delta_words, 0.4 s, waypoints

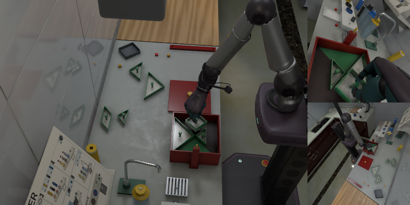R 183 1233 951, 1 100 0, -60 0 -80, 3, tips 15 34 124, 16 59 125, 6 45 63, -10 43 56, -22 42 51. Base. Camera 1363, 0 76 65, 100 0 0

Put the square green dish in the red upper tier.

R right 1 down 19 away 3 tipaway 0 close 3t501507498i502493498m500500500r500500500l501499500 B500500500
